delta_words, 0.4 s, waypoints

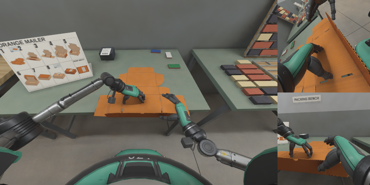R 120 413 229, -63 57 53, 21 -53 82, 96, tips 6 -6 122, 21 105 124, 4 106 126, -13 107 122, -28 104 102. L -32 486 303, 2 100 1, -99 2 -11, 96, tips 16 10 123, 21 -105 124, 5 -106 124, -13 -107 122, -28 -104 102. Base. Head 0 48. Camera 1341, 0 79 61, 100 0 0

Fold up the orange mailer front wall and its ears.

R right 64 down 26 near 3 tipnear 9 cw 1 tipright 3t508494501i500500500m500500500r500500500l500500500 L left 3 down 9 near 2 tipnear 1 tipleft 2 close 11t500498500i500500500m501511503 B500500500
